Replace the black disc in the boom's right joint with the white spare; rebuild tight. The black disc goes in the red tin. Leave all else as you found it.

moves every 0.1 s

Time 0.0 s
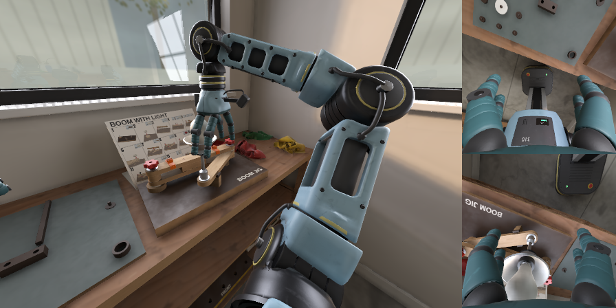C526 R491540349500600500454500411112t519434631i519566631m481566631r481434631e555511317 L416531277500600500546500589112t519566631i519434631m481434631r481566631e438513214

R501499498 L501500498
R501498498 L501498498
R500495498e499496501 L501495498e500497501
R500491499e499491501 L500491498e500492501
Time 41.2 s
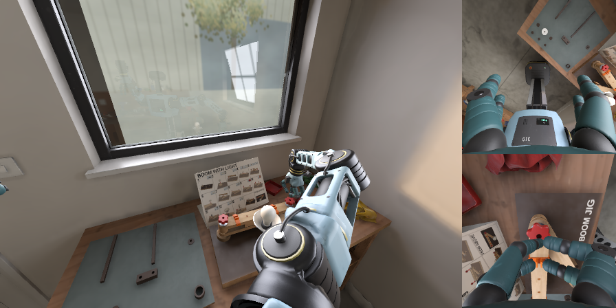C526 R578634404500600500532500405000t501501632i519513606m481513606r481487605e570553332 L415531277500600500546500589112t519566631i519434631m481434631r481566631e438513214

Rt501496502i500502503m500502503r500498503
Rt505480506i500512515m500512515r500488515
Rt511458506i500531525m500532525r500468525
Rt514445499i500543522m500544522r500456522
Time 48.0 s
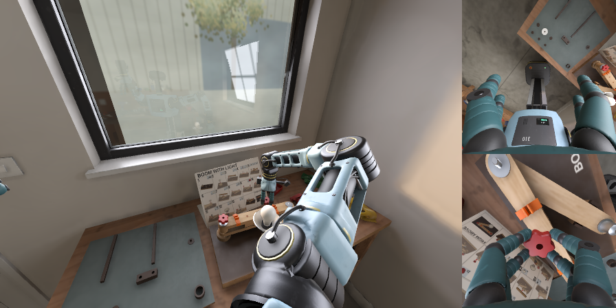C526 R541632393501600501474501404025t519483631i519524631m481519630r481478631e570544329 L416531277500600500546500589112t519566631i519434631m481434631r481566631e438513214

R422499474499527501500
R423500473500525501500
R423500471500524501500
R425500467500525501500
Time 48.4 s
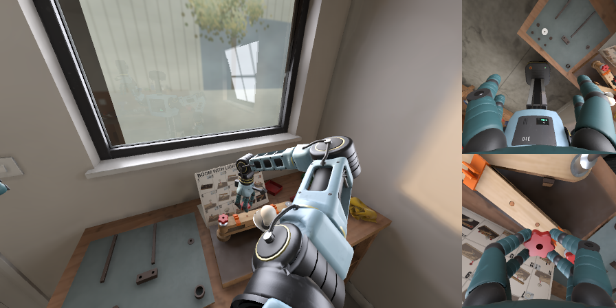C526 R515632384501600500447501415025t519483631i519524631m481519630r481478631e565545334 L416531277500600500546500589112t519566631i519434631m481434631r481566631e438513214

R433500458500525501500
R444502447500526501500
R461507437500526501500e495506505
R477515433500525501500e498504502
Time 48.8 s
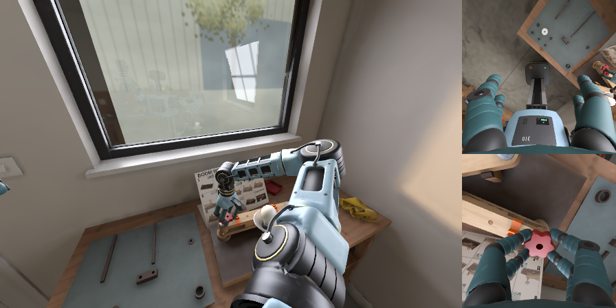C526 R497634367501600501424501435025t519483631i519524631m481519630r481478631e561549338 L416531277500600500546500589112t519566631i519434631m481434631r481566631e438513214

R490530444499518501500e496507504
R496544460499510501500e491514508
R499555478
R500559490
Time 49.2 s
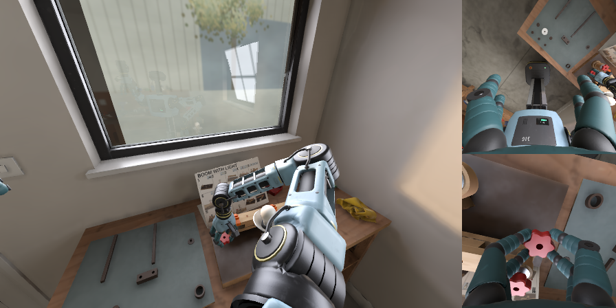C526 R495649355501600500417501445025t519483631i519524631m481519630r481478631e559553341 L416531277500600500546500589112t519566631i519434631m481434631r481566631e438513214

R501554496
R501545498
R502532498
R501520498
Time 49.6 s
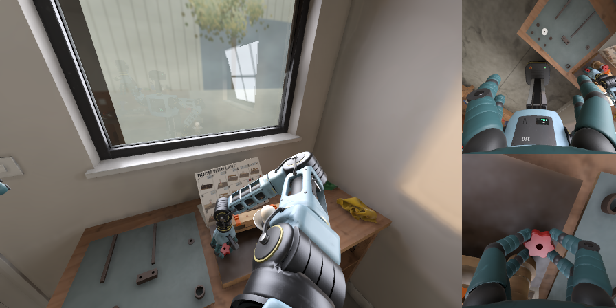C526 R495664354500600500417500445025t519483631i519524631m481519630r481478631e554561344 L416531277500600500546500589112t519566631i519434631m481434631r481566631e438513214

R501510499
R501504499
hold
hold
hold
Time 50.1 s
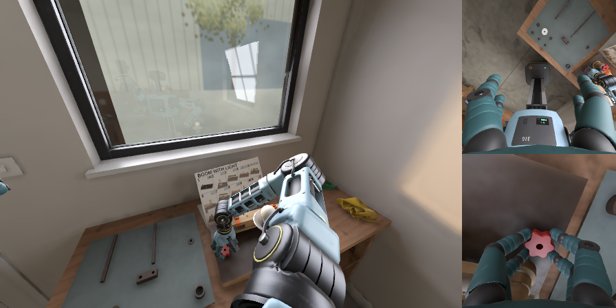C526 R495666354500600500417500445025t519483631i519524631m481519630r481478631e553562344 L416531277500600500546500589112t519566631i519434631m481434631r481566631e438513214

Rt500505499i500489497m500492498r500510497
R500498499t500502499i500496499m500497499r500503499
R500487499t500499500i500501500m500501500r500499500
R500473499t500497500i500503500m500503500r500497500
R501462500t500495500i500505500m500505500r500495500
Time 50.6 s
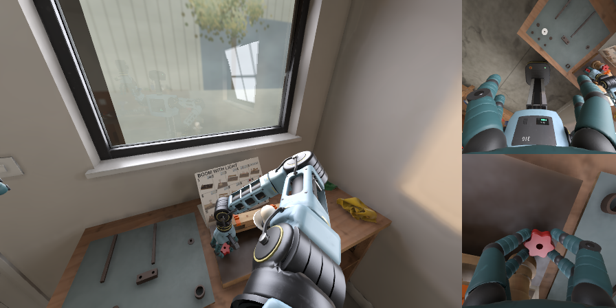C526 R495661354500600500417500445030t519480631i519526631m481522631r481475631e554560343 L416531277500600500546500589112t519566631i519434631m481434631r481566631e438513214

R500456503500501500500t500480500i500518500m500518500r500483500
R500447510500502500500t500480500m500518500r500483500
R499441518500504500500t500485500i500510500m500514500r500489500
R497442532500505500500
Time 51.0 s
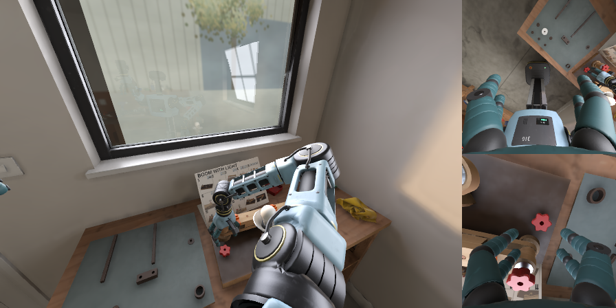C526 R495643359500600501415500447064t519461631i519541631m481538631r481461631e559552340 L416531277500600500546500589112t519566631i519434631m481434631r481566631e438513214

R496450543499506500500
R495469547499505500500
R495487542500504500500
R497498528
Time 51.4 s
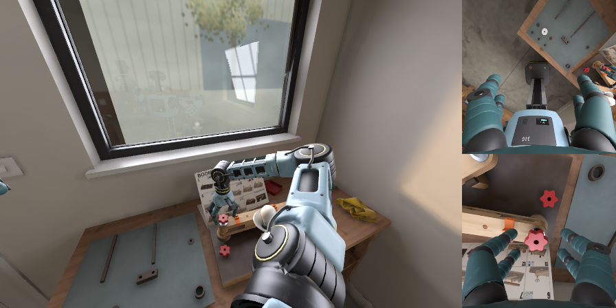C526 R493634373500600500412500452065t519460631i519541631m481540631r481460631e558552341 L416531277500600500546500589112t519566631i519434631m481434631r481566631e438513214

hold
hold
R500499499
hold
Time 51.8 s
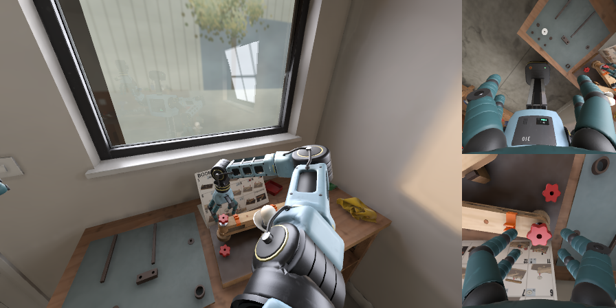C526 R493634376500600500412500452065t519460631i519541631m481540631r481460631e557554342 L416531277500600500546500589112t519566631i519434631m481434631r481566631e438513214

R500500499500500500500
hold
hold
R500504498t500505500i500495500m500495500r500505500
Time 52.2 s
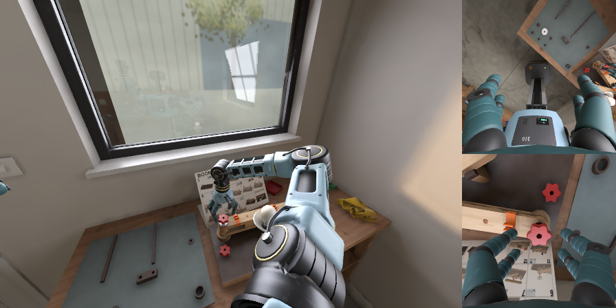C526 R493634376500600500412500453064t519460631i519540631m481540631r481460631e557554341 L416531277500600500546500589112t519566631i519434631m481434631r481566631e438513214

R500509498500499500500
R501513498t500505500i500495500m500495500r500505500
R501514499500498500500t500505500i500495500m500495500r500505500
R501512499t500505500i500495500m500495500r500505500
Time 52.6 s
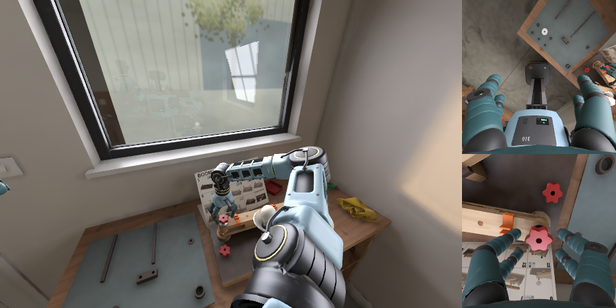C526 R493639376500600500413500451052t519466631i519535631m481534631r481466631e556555342 L416531277500600500546500589112t519566631i519434631m481434631r481566631e438513214

R500509499t500505500i500495500m500495500r500505500
R501508498t500505500i500495500m500495500r500505500
R501507498t500505500i500495500m500495500r500505500
Rt500505500i500495500m500495500r500505500
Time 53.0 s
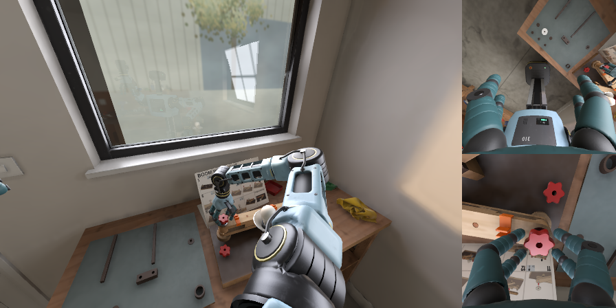C526 R493642376500600500413500451040t519472631i519529631m481528631r481472631e555556343 L416531277500600500546500589112t519566631i519434631m481434631r481566631e438513214

R500502499t500505500i500495500m500495500r500505500
Rt500505500i500495500m500495500r500505500
Rt500505500i500495500m500495500r500505500
Rt500505500i500495500m500495500r500505500
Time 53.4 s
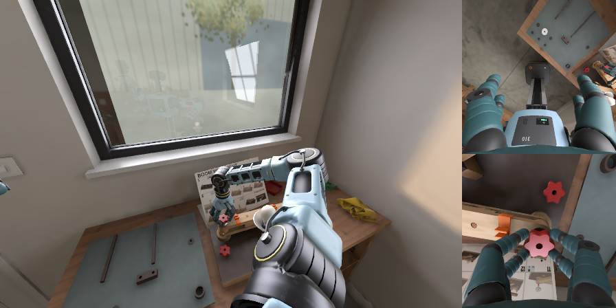C526 R493642376500600500413500451029t519478631i519524631m481523631r481477631e555557343 L416531277500600500546500589112t519566631i519434631m481434631r481566631e438513214

Rt500505500i500495500m500495500r500505500
Rt500501500i500498500m500498500r500502500
R501499498500498500500t500504498i500493498m500494498r500507498
R500499499500489500500t500507497i500488496m500488496r500512496
R500499499500477500500t500509497i500486495m500486495r500514495
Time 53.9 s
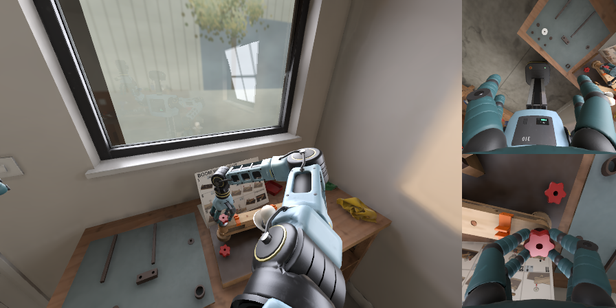C526 R493642376500600500417500445026t519480631i519522631m481521631r481479631e555557343 L416531277500600500546500589112t519566631i519434631m481434631r481566631e438513214

R500499499500460500500
R501499498500445500500
R501499498500436501500m500488496
R501498498500435501500
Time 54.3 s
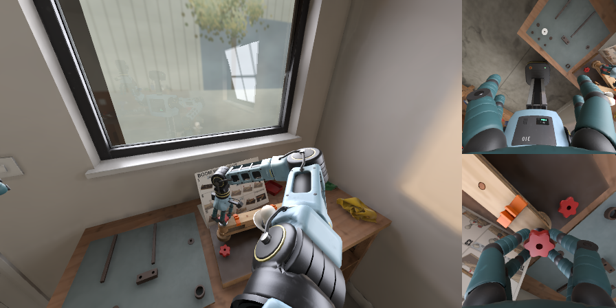C526 R493642376500600500464500407026t519480631i519522631m481521631r481479631e555557343 L416531277500600500546500589112t519566631i519434631m481434631r481566631e438513214

R501499499500443500500
R500498499501455500500
R500492498501472500500
R501485498
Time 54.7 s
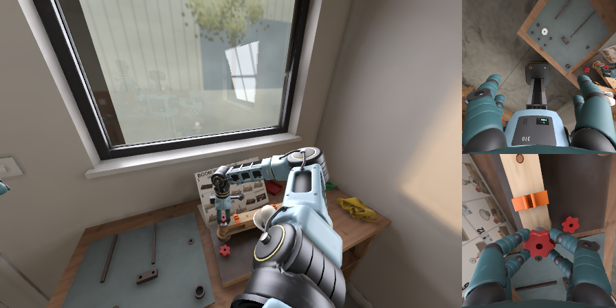C526 R493641376500600500512500401026t519480631i519522631m481521631r481479631e555556343 L416531277500600500546500589112t519566631i519434631m481434631r481566631e438513214

R501480498500495500500e504498498
R500480499
R500485499
hold
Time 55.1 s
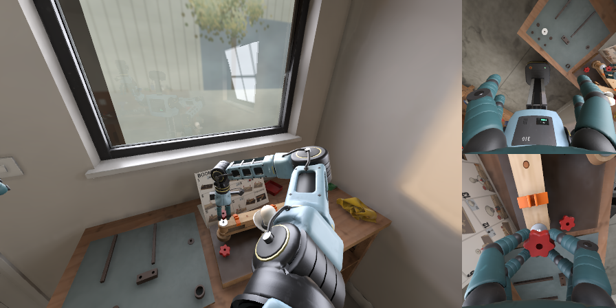C526 R493635376500600500515500401026t519480631i519522631m481521631r481479631e557555342 L416531277500600500546500589112t519566631i519434631m481434631r481566631e438513214

hold
hold
hold
R503499484500512500500
R507499469500525500500
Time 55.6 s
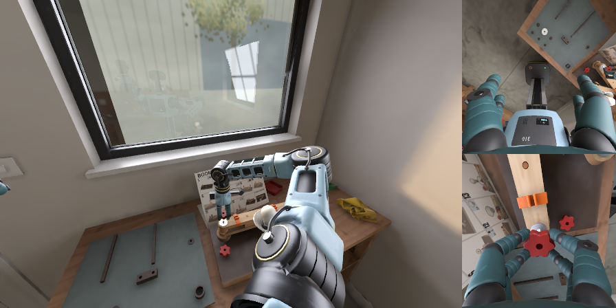C526 R493635375500600500512500401026t519480631i519522631m481521631r481479631e557554341 L416531277500600500546500589112t519566631i519434631m481434631r481566631e438513213

R510499452500538500500
R512499443500546500500
R513499437500551500500
R513501437499552500500e514483486
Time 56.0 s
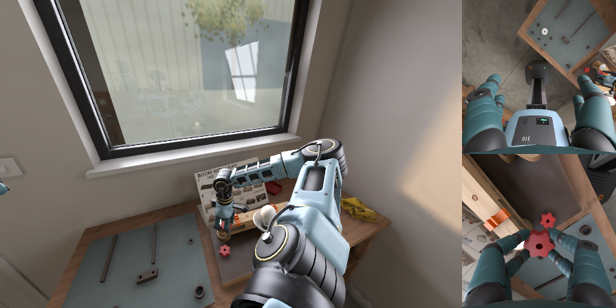C526 R496635358500600501464501407026t519480631i519522631m481521631r481479631e562547337 L416531277500600500546500589112t519566631i519434631m481434631r481566631e438513214

R512507442499552500500e510489490
R511516450499549500500e504496496
R508529460499536500500e497505504
R506542470
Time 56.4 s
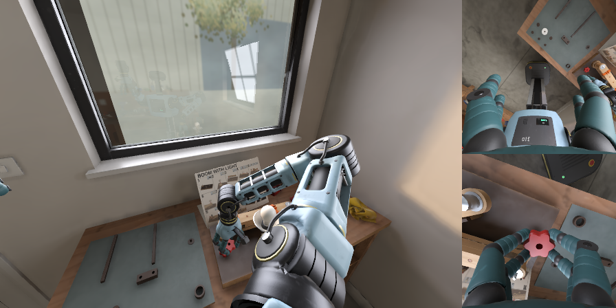C526 R500640341500600501420501440026t519480631i519522631m481521631r481479631e564545335 L416531277500600500546500589112t519566631i519434631m481434631r481566631e438513214

R504551481
R502554490
R502549495
R501541497
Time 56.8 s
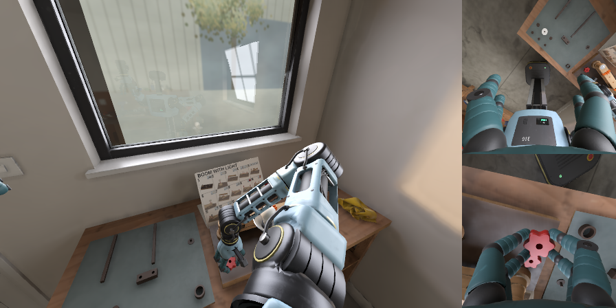C526 R501658337501600500417500445026t519480631i519522631m481521631r481479631e559553340 L416531277500600500546500589112t519566631i519434631m481434631r481566631e438513214

R501528498
R501518498
R501509499
hold
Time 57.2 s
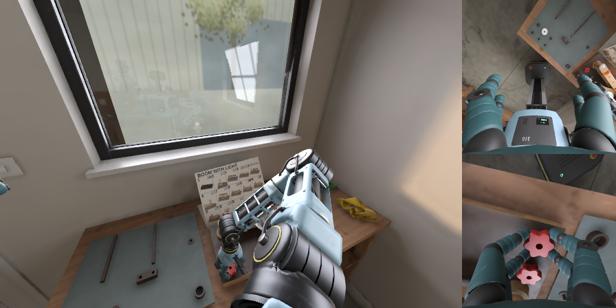C526 R501666336500600500417500445026t519480631i519522631m481521631r481479631e556558343 L416531277500600500546500589112t519566631i519434631m481434631r481566631e438513214

hold
hold
Rt500506498i500490497m500491497r500510497
R500498499t500502499i500497499m500497499r500503499
R500487499t500499500i500501500m500501500r500499500
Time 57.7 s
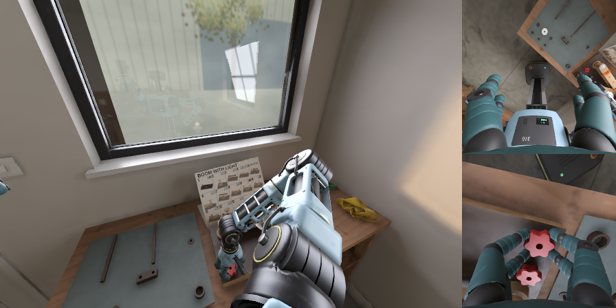C526 R501666337500600500417500445027t519480631i519523631m481522631r481479631e556558343 L416531277500600500546500589112t519566631i519434631m481434631r481566631e438513214

R500474499t500497500i500503500m500503500r500497500
R500463500t500495500i500505500m500505500r500495500
R499457503500498500500t500482500i500517500m500517500r500482500
R496450512500493500500t500474500i500525500m500525500r500475500
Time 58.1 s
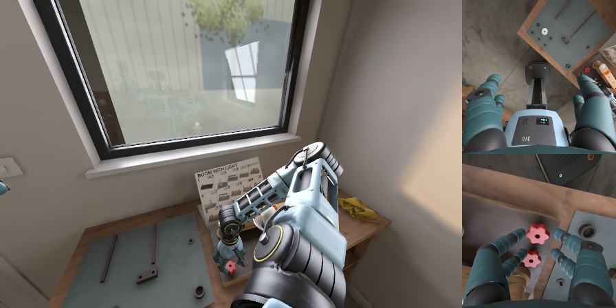C526 R500656337500600500417500444040t519473631i519529631m481528631r481473631e559552340 L416531277500600500546500589112t519566631i519434631m481434631r481566631e438513214

R494445523500486500500i500520500m500521500
R493448540499480500500
R495456555499477500500
R499471568499476500500e501506501
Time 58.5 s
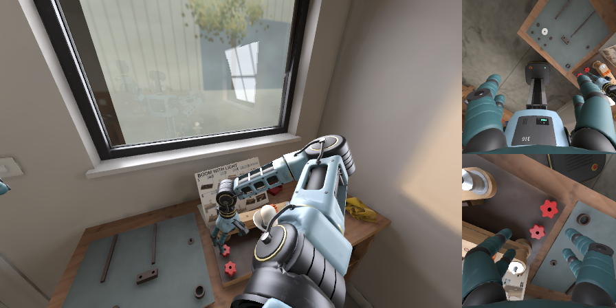C526 R498638352500600500432500427080t519451631i519548631m481548631r481452631e563545336 L416531277500600500546500589112t519566631i519434631m481434631r481566631e438513214

R504484575500475500500
R516494575500471500500
R530498569501466500500
R549500556501459501500
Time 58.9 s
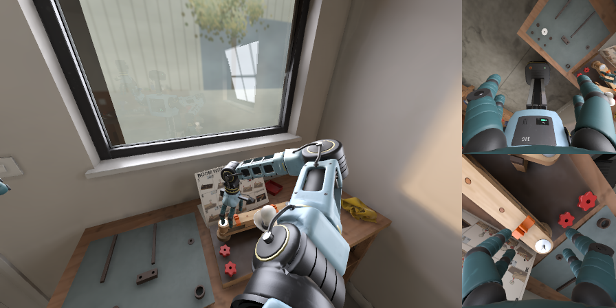C526 R504635376500600498461499408081t519451631i519548631m481548631r481452631e562548337 L416531277500600500546500589112t519566631i519434631m481434631r481566631e438513213

R564500543502454501500
R574501533502451501500
R574502526502453500500e515492486
R560510518501462499500e510500492
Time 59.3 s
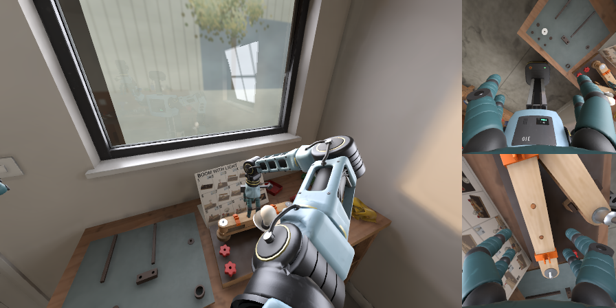C526 R527636388499600499515500401081t519451631i519548631m481548631r481452631e566545333 L416531277500600500546500589112t519566631i519434631m481434631r481566631e438513214

R541517511501474499500
R522516505501486499500
hold
hold
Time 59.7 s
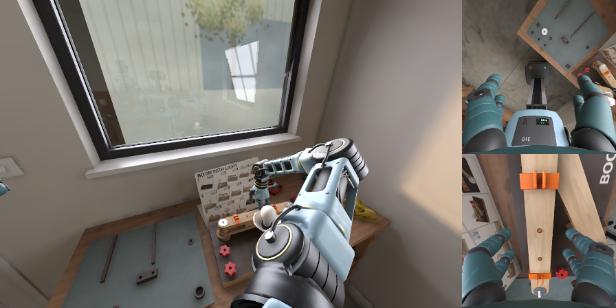C526 R535641390500600500531500405081t519451631i519548631m481548631r481452631e567546332 L416531277500600500546500589112t519566631i519434631m481434631r481566631e438513213

hold
hold
hold
R500507499t499506501i500495500m500495500r500505500
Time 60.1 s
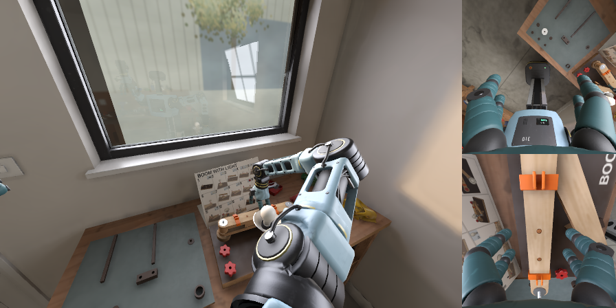C526 R535641390500600500531500405081t519451631i519548631m481548631r481452631e567546333 L416531277500600500546500589112t519566631i519434631m481434631r481566631e438513214

R500515499
R500519499t500506500m500495500
R500518498t500504500i500495500m500495500r500505500
R500515498t500504500i500495500m500495500r500505500
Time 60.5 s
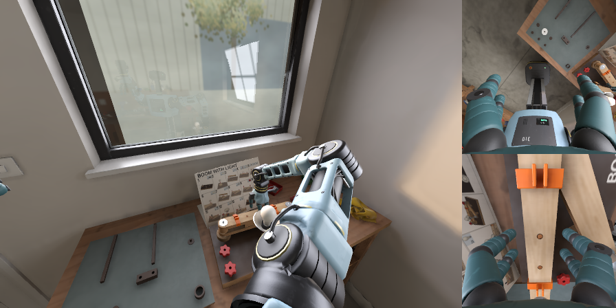C526 R535648390500600500531500405068t519458631i519543631m481542631r481457631e566548334 L416531277500600500546500589112t519566631i519434631m481434631r481566631e438513213

R500513498t500505500i500495500m500495500r500505500
Rt500505500i500495500m500495500r500505500
R501504499t500505500i500495500m500495500r500505500
Rt500505500i500495500m500495500r500505500
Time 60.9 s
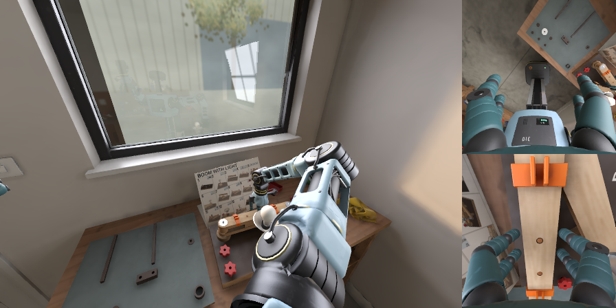C526 R535651390500600500531500405057t518464631i519537631m481537631r481463631e565550336 L416531277500600500546500589112t519566631i519434631m481434631r481566631e438513213

Rt500505500i500495500m500495500r500505500
Rt500505500i500495500m500495500r500505500
Rt500505500i500495500m500495500r500505500
Rt500505500i500495500m500495500r500505500
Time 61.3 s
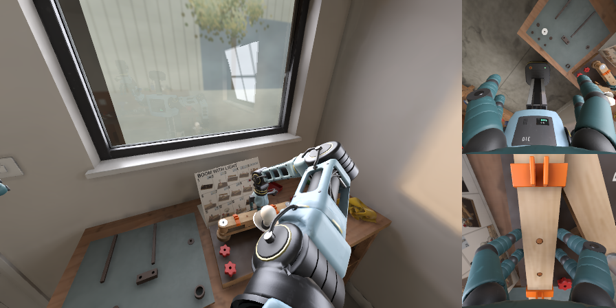C526 R535651390500600500531500405047t518469631i519533631m481533631r481468631e565550336 L416531277500600500546500589112t519566631i519434631m481434631r481566631e438513213

Rt500500499i500500499m500500499r500505500
Rt500501500i500499500m500499500r500501500
Rt500514496i500479495m500479495r500519495
Rt500526491i500461485m500461485r500536485
Rt500534486i500451475m500451475r500547475
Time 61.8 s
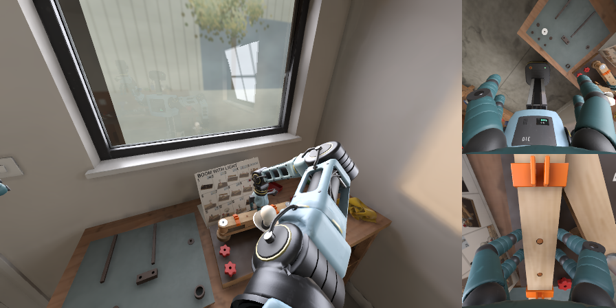C526 R535651390500600500531500405043t518472630i519531631m481531631r481471631e565550336 L416531277500600500546500589112t519566631i519434631m481434631r481566631e438513213

Rt500532486
R500497498
R500491498t500531487r500545476
R500484498
R500477498
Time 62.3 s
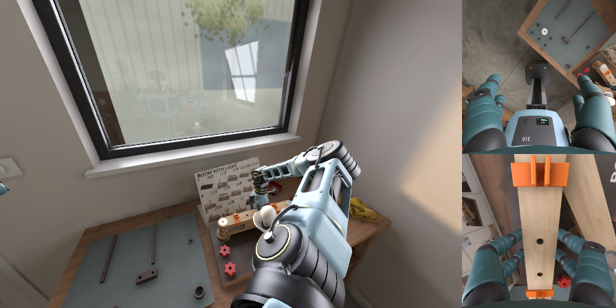C526 R535648390501600500531500405043t518472630i519531631m481531631r481472631e565549335 L416531277500600500546500589112t519566631i519434631m481434631r481566631e438513213

R500473498
R500470498
R500470499
R500478499
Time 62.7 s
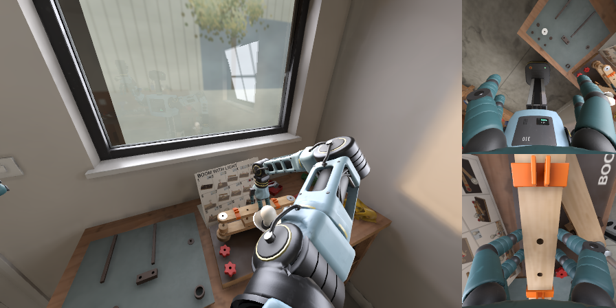C526 R535639390501600501531500405043t518472630i519531631m481531631r481472631e567545332 L416531277500600500546500589112t519566631i519434631m481434631r481566631e438513213

hold
R501494499
hold
hold
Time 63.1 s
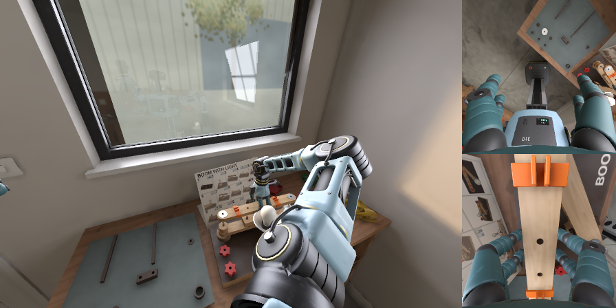C526 R535637390500600500531500405043t518472630i519531631m481531631r481472631e568544331 L416531277500600500546500589112t519566631i519434631m481434631r481566631e438513213

R500498498
R497498496500499500500
R493498494500497500500
R486498490500494500500e500503501
R479498486500490500500e500504501
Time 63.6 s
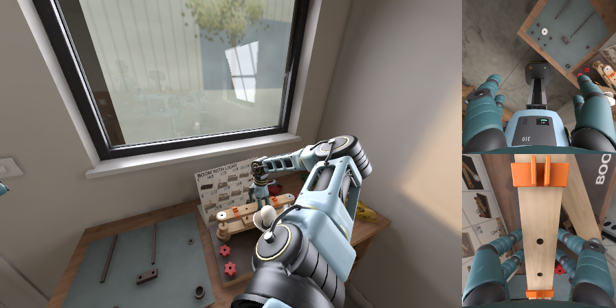C526 R533637389501600500534500406043t518472630i519531631m481531631r481472631e568544331 L416531277500600500546500589112t519566631i519434631m481434631r481566631e438513213

R474498483500488501500
R473498481500486501500
R472498480500486500500
R472498479500486500500
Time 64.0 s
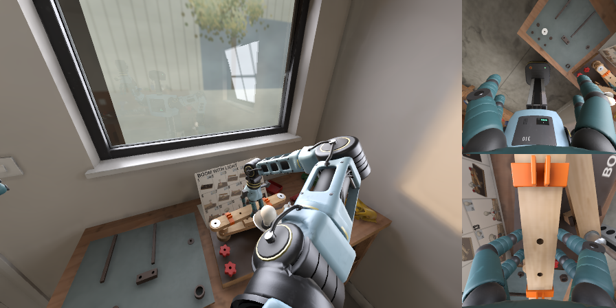C526 R524637383500600500548500412043t518472630i519531631m481531631r481472631e568544332 L416531277500600500546500589112t519566631i519434631m481434631r481566631e438513213

R472498479500486500500
R472498479499486501500
R472498479499486501500
R472498479500486500500
